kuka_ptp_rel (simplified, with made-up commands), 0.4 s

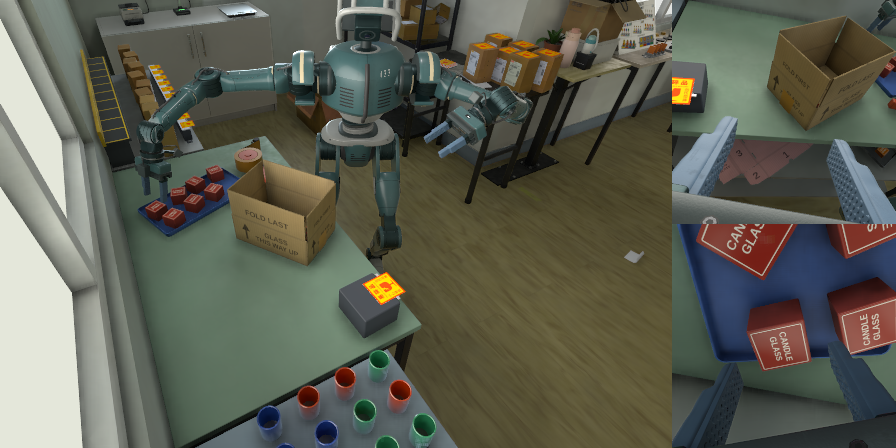R joints 67 89 -76 68 90 -66 10, 391 -693 85, 22 -14 -97, 50 86 -1, 66. L joints 73 61 -50 104 120 -64 147, 486 165 328, 26 -83 -49, -95 -31 1, 70. Torso joints 322. Base. Camera 1434 -133 880, -75 2 -66, 2 100 1

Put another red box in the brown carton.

R: PTP_REL {A1 -4.51, A2 -4.71, A3 -1.94, A4 -6.99, A5 3.00, A6 6.30, A7 -2.98}
